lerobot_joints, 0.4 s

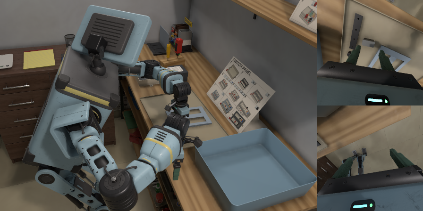R joints 132 72 -92 124 -79 97 -127, 401 -335 193, 0 0 -100, 0 -100 0, 110. L joints 105 18 -78 93 78 -98 -88, 504 41 92, 0 0 -100, -32 95 0, 54. Torso joints 395. Base. Camera 216 -1066 1027, 13 80 -59, 99 -13 4
{"right_j1.pos": 132.0, "right_j2.pos": 71.9, "right_j3.pos": -91.9, "right_j4.pos": 124.1, "right_j5.pos": -79.5, "right_j6.pos": 97.2, "right_j7.pos": -127.2, "right_grip.pos": 100, "left_j1.pos": 105.1, "left_j2.pos": 17.6, "left_j3.pos": -78.0, "left_j4.pos": 92.8, "left_j5.pos": 78.0, "left_j6.pos": -98.5, "left_j7.pos": -88.3, "left_grip.pos": 49, "t1.pos": 395.1, "forward.pos": 0.0, "left.pos": 0.0, "turn_left.pos": 0.0}

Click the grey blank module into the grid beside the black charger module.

{"right_j1.pos": 132.0, "right_j2.pos": 72.0, "right_j3.pos": -91.8, "right_j4.pos": 124.1, "right_j5.pos": -79.5, "right_j6.pos": 97.2, "right_j7.pos": -127.2, "right_grip.pos": 100, "left_j1.pos": 102.7, "left_j2.pos": 16.8, "left_j3.pos": -79.6, "left_j4.pos": 91.2, "left_j5.pos": 75.2, "left_j6.pos": -95.7, "left_j7.pos": -89.4, "left_grip.pos": 49, "t1.pos": 395.0, "forward.pos": 0.0, "left.pos": 0.0, "turn_left.pos": 0.0}
